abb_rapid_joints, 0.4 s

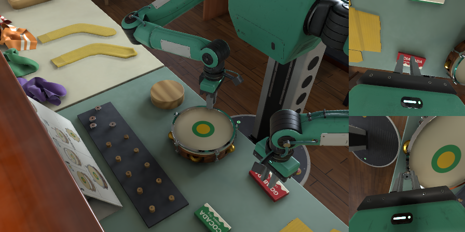R joints 68 14 -86 121 -110 99 166, 366 33 70, 0 1 -100, 89 46 0, 21. L joints 94 76 -106 121 84 -78 45, 457 387 92, 1 -1 -100, -2 -100 1, 18. Torso joints 593. Base. Camera 967 675 877, -40 -58 -71, -82 58 -1
T_ROB_R: MoveAbsJ [67.6,14.3,-85.8,120.9,-110.0,99.2,166.4], vmax, fine, tool0;
T_ROB_R: g_MoveTo 21.3;
T_ROB_L: MoveAbsJ [94.0,76.1,-106.3,121.5,84.0,-78.3,45.0], vmax, fine, tool0;
T_ROB_L: g_MoveTo 17.9;
Set_torso [592.7];
Set_base [0.0,0.0,0.0];

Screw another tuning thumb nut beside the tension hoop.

T_ROB_R: MoveAbsJ [67.6,14.2,-85.8,120.8,-109.9,99.2,166.4], vmax, fine, tool0;
T_ROB_R: g_MoveTo 36.3;
Set_base [0.1,-0.1,0.0];
